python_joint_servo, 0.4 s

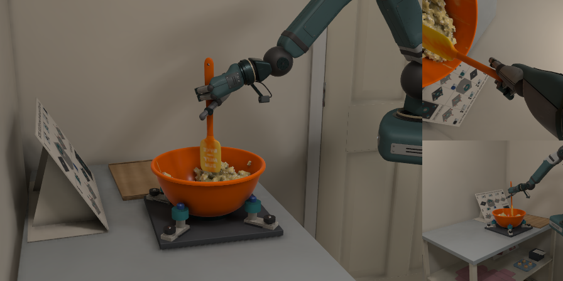R joints -36 21 117 -32 -80, 597 349 313, 95 -5 -32, 4 100 -4, 0, tips 65 96 79, 23 46 56, 5 45 54. Torso joints 712. Base. Camera 29 1611 606, 36 -89 -28, -93 -38 0
arm.servo_j([-0.624, 0.366, 2.046, -0.558, -1.399])
arm.gripper.move(0.000)
arm.move_thumb(0.065, 0.096, 0.079)
arm.move_index(0.023, 0.046, 0.056)
arm.move_middle(0.005, 0.045, 0.054)
torso.move(0.712)
base.move(0.000, 0.000, 0.000)

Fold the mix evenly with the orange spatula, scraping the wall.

arm.servo_j([-0.684, 0.398, 1.996, -0.540, -1.401])
arm.move_thumb(0.065, 0.096, 0.080)
arm.move_index(0.023, 0.049, 0.055)
arm.move_middle(0.005, 0.048, 0.052)
